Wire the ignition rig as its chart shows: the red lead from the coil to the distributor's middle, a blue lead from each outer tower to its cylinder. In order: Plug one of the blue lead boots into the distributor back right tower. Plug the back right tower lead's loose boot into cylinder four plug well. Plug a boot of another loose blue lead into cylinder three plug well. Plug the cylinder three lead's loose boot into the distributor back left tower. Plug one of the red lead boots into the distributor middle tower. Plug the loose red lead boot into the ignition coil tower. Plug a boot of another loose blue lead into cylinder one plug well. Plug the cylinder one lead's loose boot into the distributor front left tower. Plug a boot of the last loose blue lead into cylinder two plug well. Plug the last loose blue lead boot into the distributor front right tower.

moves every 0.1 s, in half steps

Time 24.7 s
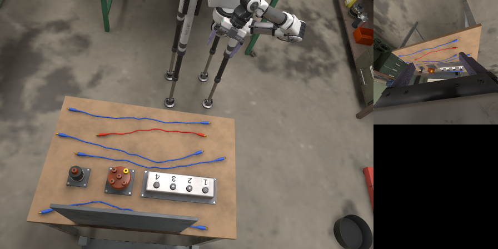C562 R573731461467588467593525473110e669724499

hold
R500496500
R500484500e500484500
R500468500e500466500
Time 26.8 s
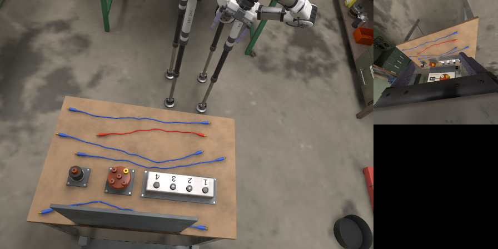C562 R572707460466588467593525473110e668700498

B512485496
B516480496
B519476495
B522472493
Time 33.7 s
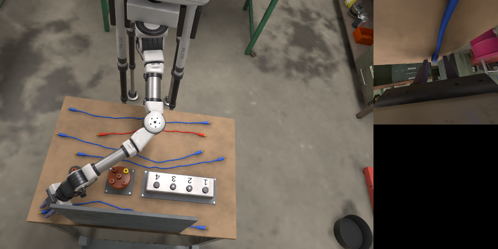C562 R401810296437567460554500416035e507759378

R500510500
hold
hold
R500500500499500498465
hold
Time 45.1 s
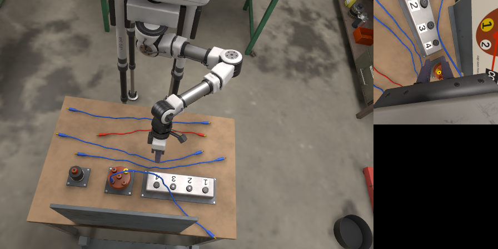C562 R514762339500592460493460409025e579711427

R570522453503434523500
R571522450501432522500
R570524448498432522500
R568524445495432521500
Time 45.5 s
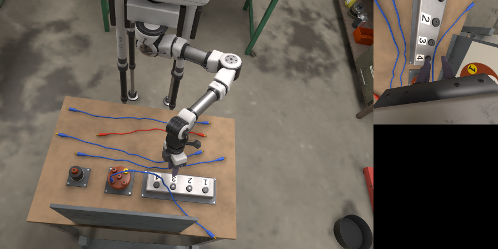C562 R529767328504592462546464418028e579715426

R569526442493432520500
R569528438490434519503
R568528436488434520500
R566528432484434520500
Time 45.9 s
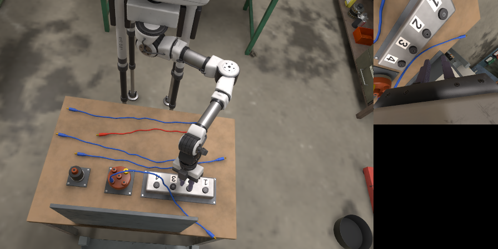C562 R544774314509591459584471454028e578721422

R565530431480434518500e488542470
R565532426477434517503e484542466
R563534423475436516500
R562538421471436513500
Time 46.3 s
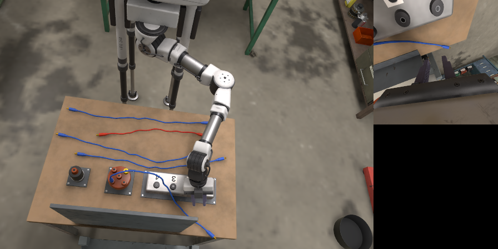C562 R558781298520585452598480505031e575730415

R560538422467438511500
R557546424464440508500
R554552428463444507500
R543554440465454503500
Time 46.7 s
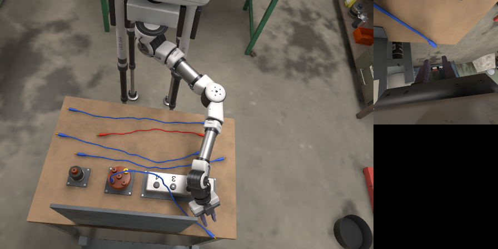C562 R570792283538574445587493550031e567740406

R532552458470466500500
R520540473481480499500
R510526485490490499500
R502512495495496498500
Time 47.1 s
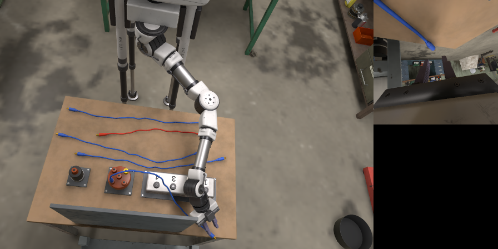C562 R574800278545568442579500562031e562747401

hold
hold
R501504490500498500500
R503510480500496500500
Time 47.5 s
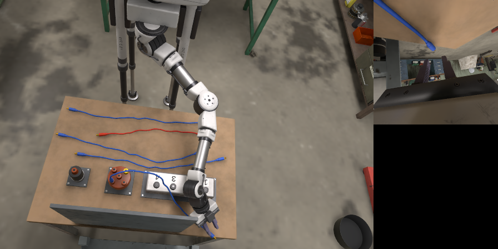C562 R574801276547567442578500563031e561748400

R502526478500494500500
R505540484500492500500
R504542491500494500500
R501534497499496498500
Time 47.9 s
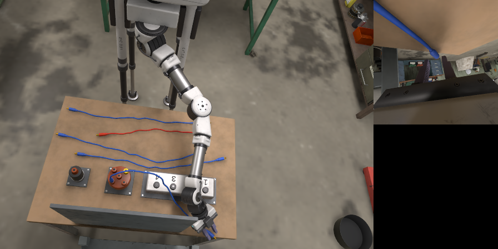C562 R575808273549567444575500566031e554751395

R500524500
R500516500
hold
R500502500
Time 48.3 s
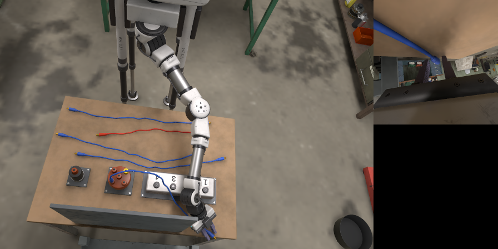C562 R575812273550567445574500567031e553753395

R500500500500500500469
hold
hold
hold
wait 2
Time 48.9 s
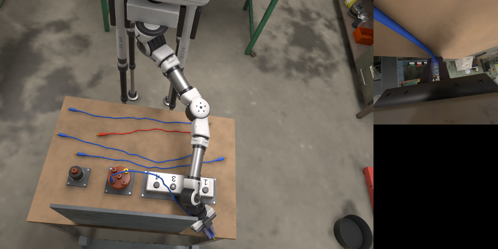C562 R575812273550567445574500567014e553753395

hold
hold
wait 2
R498486501499500503500
R494468506497500506500
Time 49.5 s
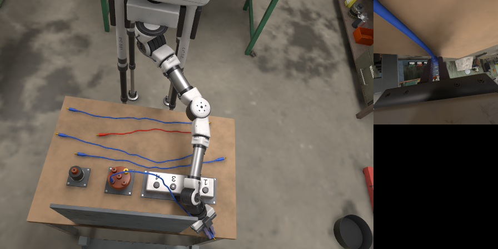C562 R575810274549567444574501567014e553753395

R488442516489500517500
R481424528480500531500
R476412547475500546500
R466410566473496555500
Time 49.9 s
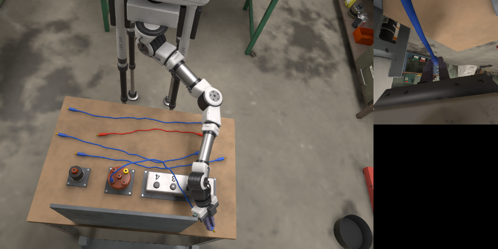C562 R570793282532568434570530565014e566750407

R459420584477492563500
R453436594482490567500e551532602
R451450602490488569500e537540598
R448460606496484573500e524546590
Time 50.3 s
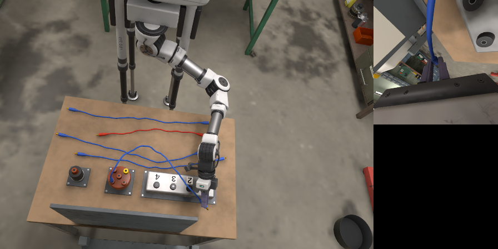C562 R562780299508569428545562564014e578757429

R444468603503480573500
R441474598509480570500
R432480589514478568500
R421484577520474566500
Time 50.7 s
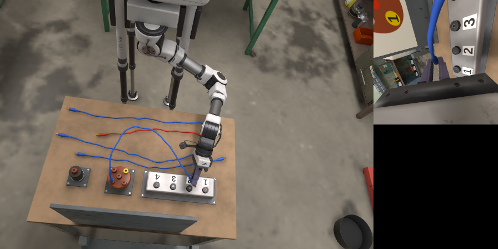C562 R547773323480570431493569572014e579767444

R409492554526472565500
R400502529529472562500
R396512506531470558500
R401518490535470556500
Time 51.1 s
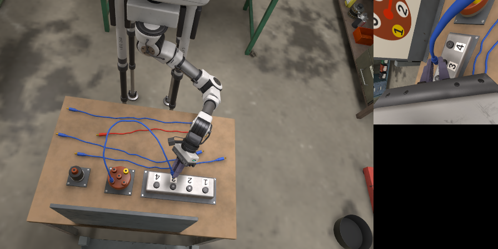C562 R526774328463571441451539578014e574774441

R414526480536470549500
R429532482532472542500
R454540486526478531500
R478542489519484522500
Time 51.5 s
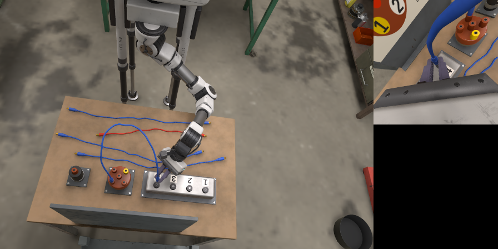C562 R513782324452572449430505572014e568779432

R492536493511490512500
R496526497
R500512500
R501504502500500500500
